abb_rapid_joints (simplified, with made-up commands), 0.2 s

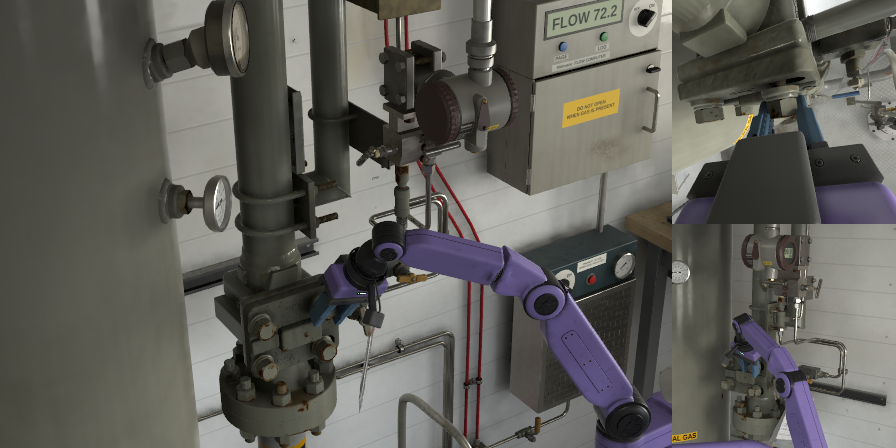R joints -45 23 27 43 -24 84 67, 581 192 1309, 53 -23 -82, -68 -69 -25, 31. Camera 150 1709 2285, 23 -86 -46, -97 -25 -3
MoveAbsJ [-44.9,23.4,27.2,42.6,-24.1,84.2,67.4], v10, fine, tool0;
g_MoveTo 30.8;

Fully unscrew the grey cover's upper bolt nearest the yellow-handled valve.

MoveAbsJ [-43.4,20.7,30.9,37.4,-26.6,89.7,65.3], v150, fine, tool0;
g_MoveTo 21.4;
